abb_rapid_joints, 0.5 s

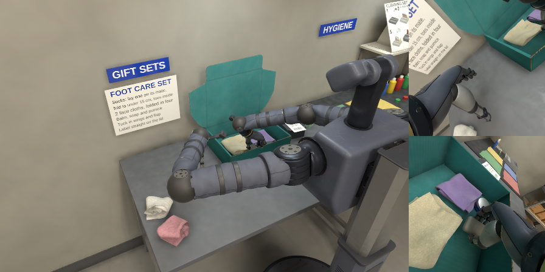R joints 74 -13 -100 40 -117 104 -36, 580 -9 848, 0 -1 -100, 2 -100 1, 37, tips 15 21 124, 21 73 125, 5 73 125, -13 73 122, -28 70 109. L joints 76 78 -86 115 62 -51 37, 513 342 963, 0 1 -100, -99 16 0, 96, tips 15 13 123, 21 -106 124, 4 -106 125, -13 -107 121, -27 -101 104. Torso joints 720. Base. Camera -423 731 1809, 74 -33 -58, -43 -90 -3
T_ROB_R: MoveAbsJ [74.2,-12.6,-100.5,39.8,-116.5,104.3,-36.3], vmax, fine, tool0;
T_ROB_R: g_MoveTo 36.9;
T_ROB_R: Set_thumb [14.8,21.3,124.2];
T_ROB_R: Set_index [21.0,73.0,125.5];
T_ROB_R: Set_middle [4.5,73.3,124.8];
T_ROB_R: Set_ring [-13.0,73.4,121.6];
T_ROB_R: Set_little [-27.7,70.3,109.4];
T_ROB_L: MoveAbsJ [76.3,78.1,-86.2,115.3,61.5,-51.1,37.0], vmax, fine, tool0;
T_ROB_L: g_MoveTo 96.0;
T_ROB_L: Set_thumb [15.1,12.5,122.9];
T_ROB_L: Set_index [21.1,-106.0,123.9];
T_ROB_L: Set_middle [3.9,-106.1,125.3];
T_ROB_L: Set_ring [-12.8,-106.7,121.3];
T_ROB_L: Set_little [-27.4,-101.4,103.8];
Set_torso [720.3];
Set_base [0.0,0.0,0.0];

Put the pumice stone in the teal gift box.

T_ROB_R: MoveAbsJ [71.4,-16.3,-102.2,30.6,-117.7,100.0,-39.7], vmax, fine, tool0;
T_ROB_R: g_MoveTo 22.0;
T_ROB_R: Set_thumb [14.8,40.4,119.3];
T_ROB_R: Set_index [21.1,62.7,123.2];
T_ROB_R: Set_middle [4.8,67.1,122.7];
T_ROB_R: Set_ring [-12.7,71.4,120.9];
T_ROB_L: Set_thumb [14.6,12.4,122.9];
T_ROB_L: Set_index [21.0,-105.9,124.0];
T_ROB_L: Set_middle [4.0,-106.8,124.7];
T_ROB_L: Set_ring [-12.7,-106.4,121.2];
T_ROB_L: Set_little [-28.2,-104.6,101.7];
